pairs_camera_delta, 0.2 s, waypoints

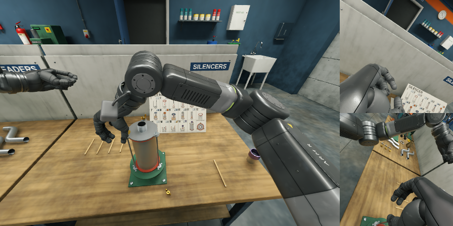R -159 76 351, -2 82 58, -98 -14 15, 26, tips 15 26 124, 24 68 125, 6 68 125, -10 40 65, -21 39 58. L -359 -127 462, 85 6 52, 42 51 -75, 7, tips 18 -31 107, 18 -63 108, 7 -44 74, -10 -40 66, -22 -39 59. Base. Head -5 31. Camera 628, 1 -83 -56

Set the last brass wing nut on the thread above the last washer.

R: position x=+26 y=+32 z=-10 rotation rx=-0.2 ry=-7.2 rz=-5.6 grip=+1 thumb thumb_x=+0 thumb_y=-1 thumb_z=+0 index index_x=+0 index_y=+0 index_z=+0 middle middle_x=+0 middle_y=+0 middle_z=+0 ring ring_x=+0 ring_y=+0 ring_z=+2 little little_x=+0 little_y=+0 little_z=+0 | L: position x=+0 y=+0 z=+0 rotation rx=+0.1 ry=-0.2 rz=+0.3 grip=+1 thumb thumb_x=+0 thumb_y=+1 thumb_z=-1 index index_x=+1 index_y=+0 index_z=+0 middle middle_x=+0 middle_y=+0 middle_z=+0 ring ring_x=+0 ring_y=+0 ring_z=+0 little little_x=+0 little_y=+0 little_z=+0 | base forward=+0 left=+0 turn_left=+0.0 | head pan=+0.9 tilt=+0.0
